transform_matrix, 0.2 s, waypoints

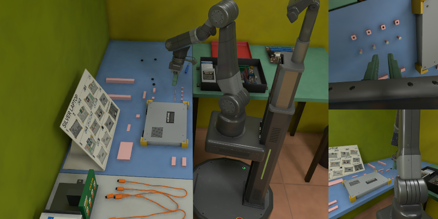R 394 -158 73, 9 26 -96, 0 97 26, 18. Base. Camera 95 1314 1151, 18 -74 -65, -97 -24 0
matrix: -0.996 -0.001 0.089 0.394 0.022 0.965 0.261 -0.158 -0.086 0.262 -0.961 0.073; gripper: 0.018
base: 0.000 0.000 0.000

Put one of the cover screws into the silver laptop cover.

matrix: -0.999 -0.026 0.031 0.386 -0.022 0.994 0.110 -0.180 -0.034 0.109 -0.993 0.068
